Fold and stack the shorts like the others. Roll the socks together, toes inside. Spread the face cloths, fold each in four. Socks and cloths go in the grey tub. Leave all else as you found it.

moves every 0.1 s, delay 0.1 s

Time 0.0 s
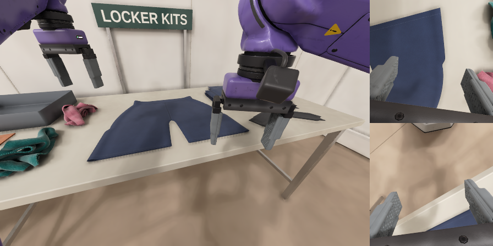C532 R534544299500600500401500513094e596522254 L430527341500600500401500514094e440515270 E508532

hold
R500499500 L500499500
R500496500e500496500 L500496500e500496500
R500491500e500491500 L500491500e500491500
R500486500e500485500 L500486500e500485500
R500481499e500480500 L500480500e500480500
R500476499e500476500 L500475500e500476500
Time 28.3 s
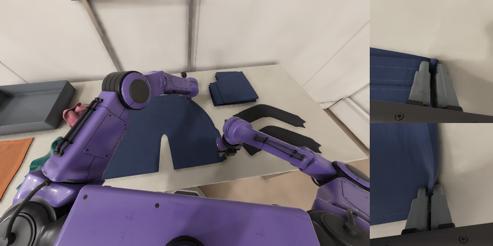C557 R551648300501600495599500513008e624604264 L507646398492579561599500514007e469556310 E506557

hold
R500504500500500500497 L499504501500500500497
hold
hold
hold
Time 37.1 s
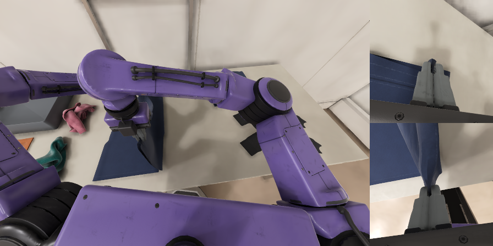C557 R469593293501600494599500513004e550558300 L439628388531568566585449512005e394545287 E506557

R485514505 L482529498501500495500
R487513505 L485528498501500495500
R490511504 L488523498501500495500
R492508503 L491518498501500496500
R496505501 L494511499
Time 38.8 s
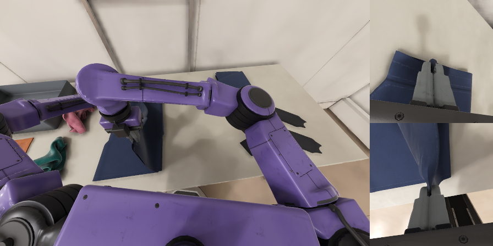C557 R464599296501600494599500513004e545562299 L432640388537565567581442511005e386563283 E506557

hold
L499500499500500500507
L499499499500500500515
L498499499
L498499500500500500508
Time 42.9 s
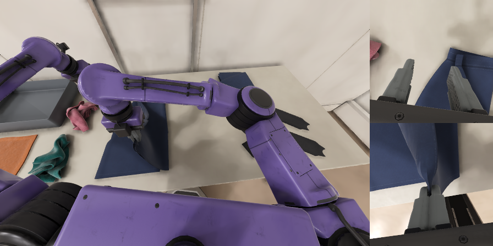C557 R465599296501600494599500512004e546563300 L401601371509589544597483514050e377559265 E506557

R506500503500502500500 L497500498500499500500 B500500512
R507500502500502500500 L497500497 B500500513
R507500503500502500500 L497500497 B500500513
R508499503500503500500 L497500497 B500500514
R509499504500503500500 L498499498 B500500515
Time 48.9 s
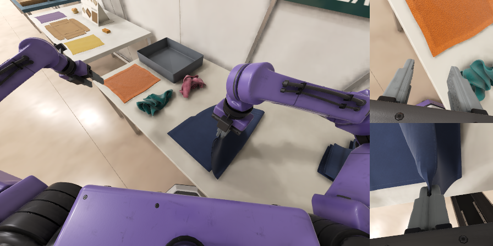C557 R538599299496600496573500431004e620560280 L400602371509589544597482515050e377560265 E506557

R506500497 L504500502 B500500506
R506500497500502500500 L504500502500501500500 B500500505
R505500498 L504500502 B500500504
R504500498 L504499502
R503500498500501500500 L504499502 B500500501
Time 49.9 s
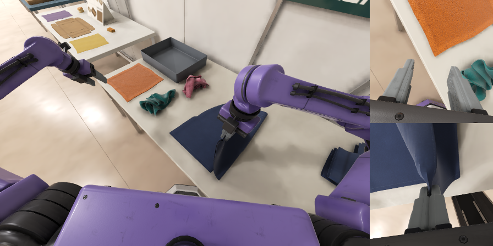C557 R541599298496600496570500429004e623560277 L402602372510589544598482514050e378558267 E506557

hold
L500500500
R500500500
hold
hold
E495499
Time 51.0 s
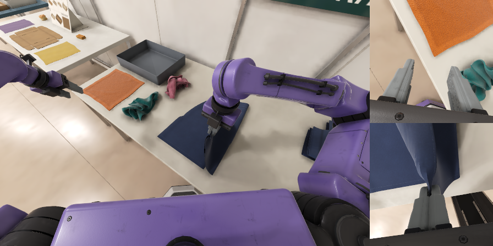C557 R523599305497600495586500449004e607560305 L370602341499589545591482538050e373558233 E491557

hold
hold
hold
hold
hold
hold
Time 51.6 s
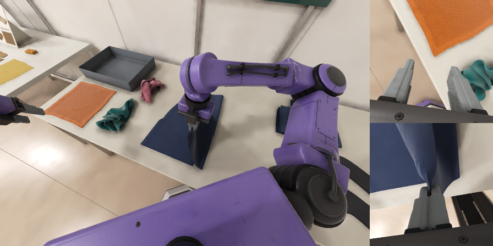C557 R513599306498600495592500461004e596560318 L356602322492589544585482550050e374558215 E483557

hold
R495500501499500498500
R488501503499500496500
R480501504498500495500
R475502505498500494500
R471503506498500494500
R469505507498500494500
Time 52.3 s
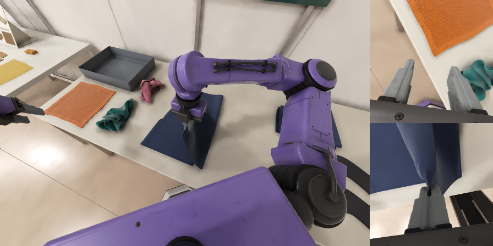C557 R506600308505600492592492461004e586557322 L356602322492589544585482550050e375558215 E483557

R468506508498499495500e458498510
R467506508498500495500e458499508
R468507507497500495500e459501506
R470508506497500494500e460500504
R471510505497500493500e459500502
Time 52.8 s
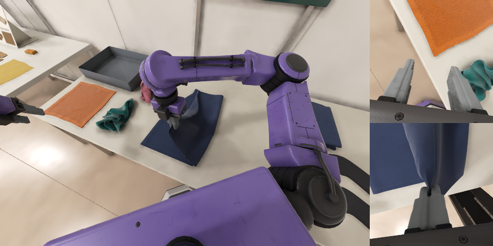C557 R494602311513599489591484462004e568556326 L356602322492589544585483550050e374558215 E483557

R472513505497500493500
R472517505497500492500
R473521505497500492500
R473525505497500491500
R474527505497500492500
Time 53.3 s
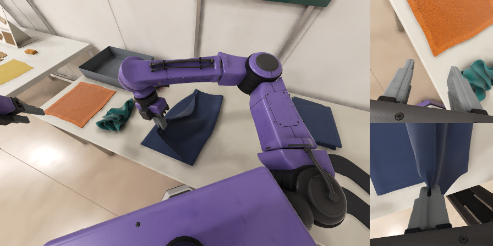C557 R482609313524596484589472463004e551557325 L356602322492589544585483550050e374558215 E483557

R475528504496500492500e459516493
R477528504496500492500e462519492
R480528504497500492500
R482528504497500493500
R483530504498500493500
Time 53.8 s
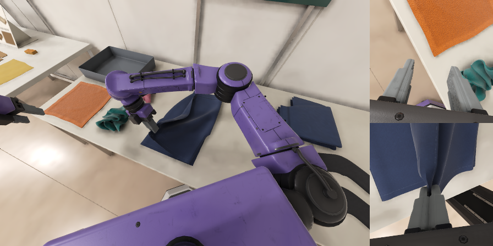C557 R472620315536591479584459465004e535563321 L356602322492589544585482550050e374558215 E483557

R484531504497500494500
R485533504498500494500
R486533504498500494500
R487532504498500494500
R489529503497500494500
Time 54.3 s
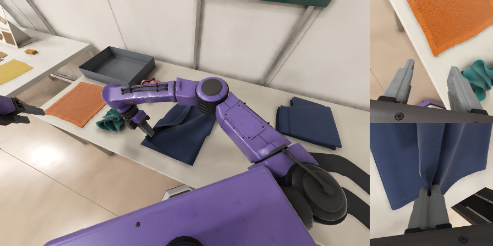C557 R466633317544586476580450467004e522572315 L356602322492589544585483550050e374558215 E483557

R491524503497500494500
R494519502498500495500
R497512501499500496500
hold
hold
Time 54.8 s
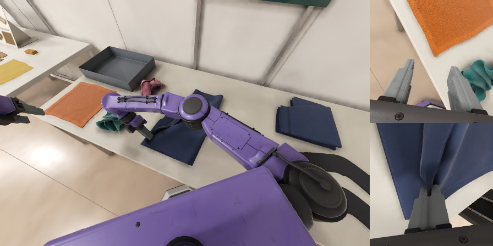C557 R463641318551582473576443468004e513578307 L356602322492589544585482550050e375558215 E483557

R500500500
hold
hold
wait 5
R503501499
R505502497500500500510
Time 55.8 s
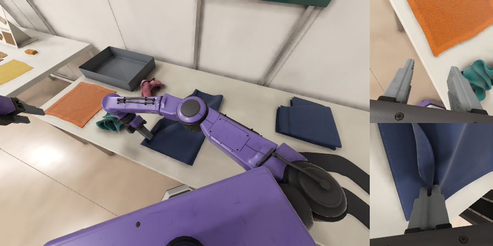C557 R463642318551582473575442468004e513578307 L356602322492589544585482550050e374558215 E483557

R506503497500500500503e509503508
R505502498500500501510
hold
R501500500500500501516
R500500500500500501500
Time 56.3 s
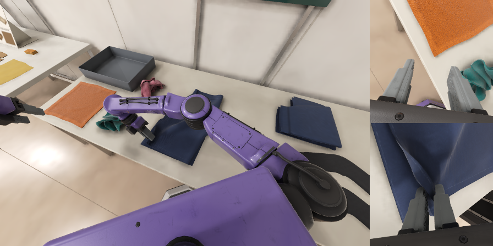C557 R465642317550582473576443468023e516579310 L356602322492589544585482550050e374558215 E483557

R499499500501500501509
R499499501501500502500
R497498502501500502503
R494498503502500505500
R490496504503500508500
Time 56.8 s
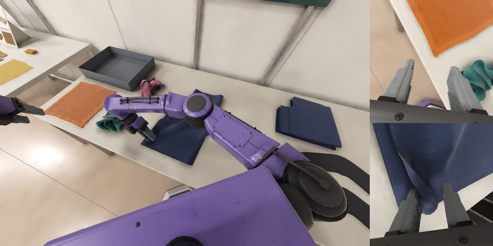C557 R464642317549584474577445468035e516578310 L356602322492589544585482550050e374558215 E483557

R484493507505500512500
R480490509506499514504
R481487508506499515500
R486483507506498515503
R495474507506496515500
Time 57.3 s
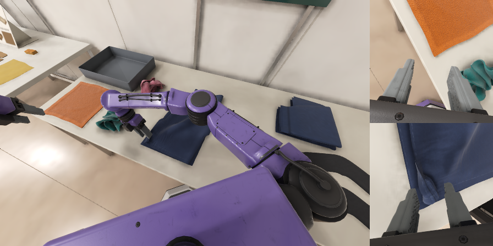C557 R457638320532593482586463465042e521575314 L356602322492589544585482550050e375558215 E483557

R503465509507494514503e534482521
R510455512507493514500e539479521
R514449514507492514503e541479519 Le500500500
R517447517506492514500e543478517
R518449519506492513500e543482514
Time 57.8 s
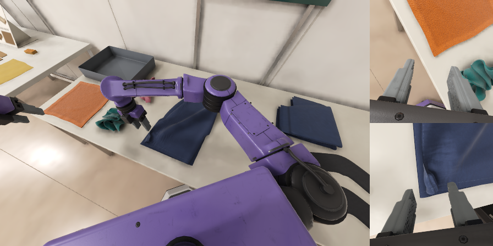C557 R460620325513599494595486472048e536566322 L356601322492589544585482550050e375557215 E483557

R520459520505491512500
R521469520505490510503
R524478520503489506500
R526484520501487503500
R531486521500486501500e529501504
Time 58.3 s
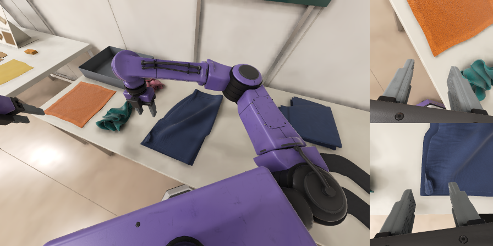C557 R468608333500600500599500483051e551564326 L356601322492589544585482550050e374558215 E483557

R534488521500486500500e528504504
R539489522500486499500
R542489523500485499503
R545490524500485499500
R546490524500485500500e535505499
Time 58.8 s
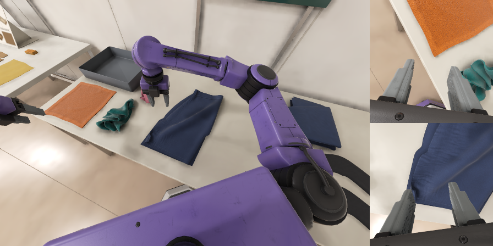C557 R482603342500600500600500504054e565566327 L356602322492589544585482550050e374558215 E483557

R547491524500486500500e536506497
R548492524500486500500e534506496
R548493523500486499500e535506494
R548492523500485499503e533505493
R546494521500485499500e529504493
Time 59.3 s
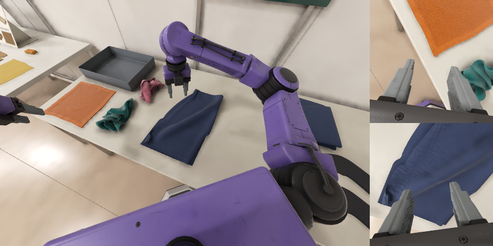C557 R502599352500600501597500525054e580568326 L356602322492589544585482550050e374557215 E483557

R545494520499485500500e528505492
R542495519499486500500e525506492
R539495518500486500500
R535497516500486499500
R531498513500485499503
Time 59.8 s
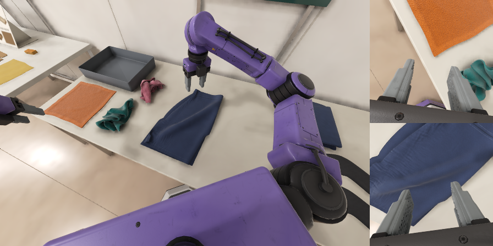C557 R519597360499600500590501545057e590570322 L356601322492589544585482550050e374558215 E483557

R526498511500485499500
R521498509500486500500e511499495
R513499506500490500500e508497496
hold
hold
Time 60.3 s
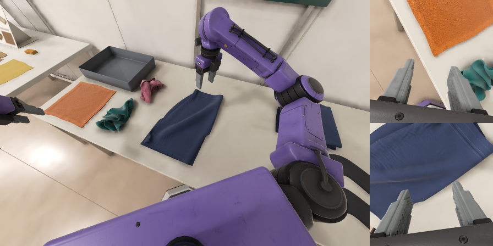C557 R529596364500600500579500561060e595570320 L356601322492589544585482550050e374558215 E483557

hold
hold
R498503500500499500503 L508500499498503501495
R496506501500498500505 L517501499496506501491
R493509501500497500500 L526502498494509502500
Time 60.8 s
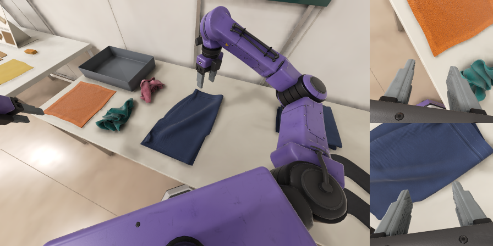C557 R529596364500600500579500562065e594570321 L357601322493590543585483549041e375557215 E483557

R491511502500497500500 L532503499494510501495
R489513502500497500500 L536504498493510501500
R488514502501497500504 L540505498493510501496
R487516502500497500500 L544506497493510502500
R488517503501497500500 L546507497494510502496
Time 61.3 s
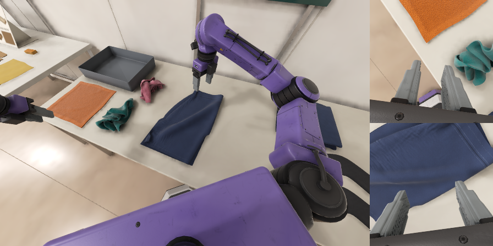C557 R524601365500600500576500565069e591573322 L371603321496593536592489538032e375554218 E483557

R487518503500497500500 L549508497494510501500
R486518503500497500504 L550508497494510501495
R486519503500497500500e488516503 L552509497493510501500
R486520503500496500500 L553510497493510502496e505486519
R487520502 L553511497493510501500e506486521
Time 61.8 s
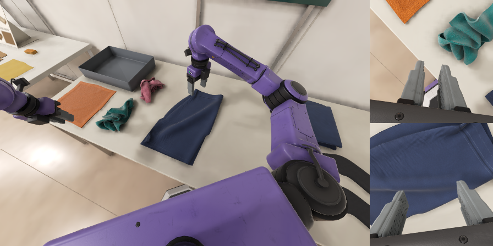C557 R519609366501600500573500568073e586578324 L391606320498596528597495525019e377548223 E483557

R487520502500497501505 L553512496494510501495
R487520502501497501500 L552511497494510501500
R487519502501496500500 L551511497494510501496
R488519502501496500500 L549511497494510501500
R490518502500497500500 L547513497494510501500
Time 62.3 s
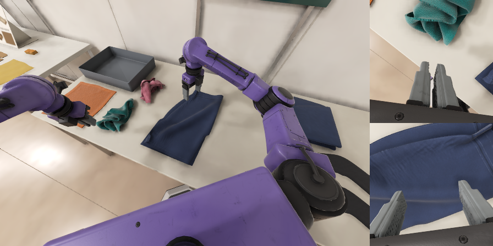C557 R513618367500600500569500572078e582584324 L415612319499598518599499510010e381542234 E483557

R490519501500497500500 L545514497495510501500
R491518501500498500503 L545516497495510501500
R491519501 L546519497496510501500e515496531
R491520501500499500500 L547522498496511500503
R492521501e492515498 L547525498497511500500
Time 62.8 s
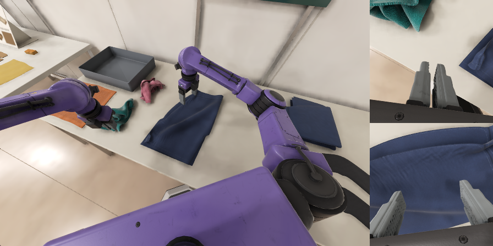C557 R509626368501600500567500574081e578588324 L434619318499599511600501496012e388538247 E483557

R491521500500498500500 L548527498497511500495
R491521500 L547529497497511500500
R492520500 L547530497497511500500
R493519500501499501500 L544530497497511500500
R493518500 L541528498497511500495
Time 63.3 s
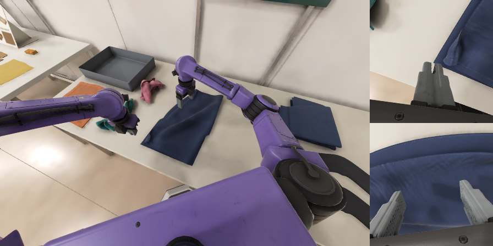C557 R506634368501600500566500575081e575593323 L451630317500600506598501482004e398539262 E483557

R494516501500498500500 L536526498497511500500
R495514501 L532523498497511500500
R496512500500498500500e495508498 L526519499497511500500
R496509499e497508498 L520515499497510500500e512514516
R498505500 L512509500498508500500
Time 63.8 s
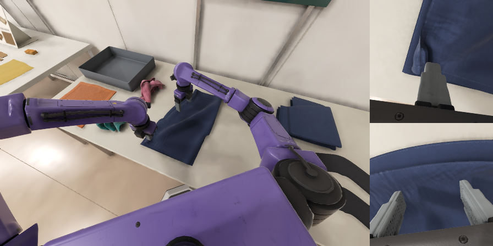C557 R504640368500600500564500577081e573596323 L465640316500600502594501467000e407544273 E483557

hold
hold
hold
R500504499 L499504499
R500508500 L499508498
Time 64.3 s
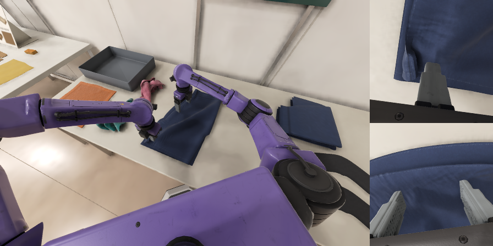C557 R503641368500600500564500577081e573597323 L467641316500600500592500461000e407545274 E483557

R500513500 L498513497
R500515500 L498515497
R500515500 L498515497
R500512500 L498512498
R500508500 L498508498
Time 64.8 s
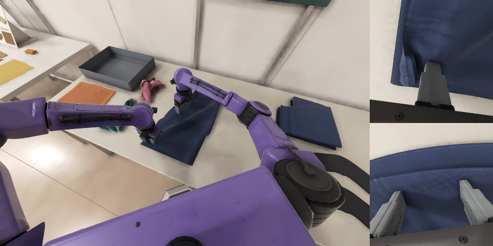C557 R503647368500600500564500577081e573599322 L467647315500600500592500462000e407548275 E483557

R500504499500500500497 L499504499
R500501499500500500509
R500501500
R500501500
hold
hold
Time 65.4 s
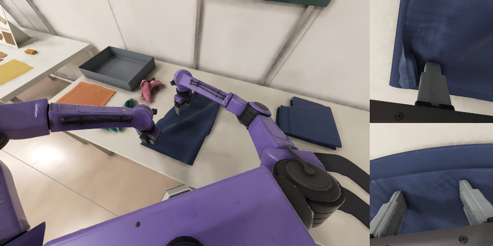C557 R503648368500600500564500577080e573599322 L466648315500600500592500461000e407548275 E483557

hold
R499501501 L498500501500500500510
R498501502 L496500502500500500516
R497500502 L495500502
R497500503e495503499 L494501503500500500508
R497501503 L494501503
R497501503 L494500503500500500508
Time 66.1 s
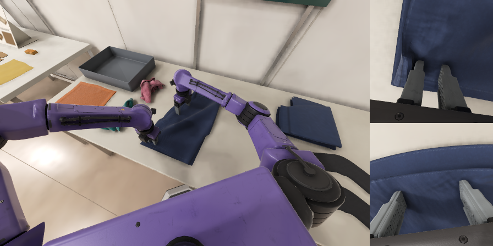C557 R502648369500600500564500577080e571600322 L465648316500600500592500462024e406548275 E483557

R497501503 L494500502
R497500503 L494500502500500500508
R497501503 L494501503
R497501503 L494501503500500500508
R497501503 L494501502
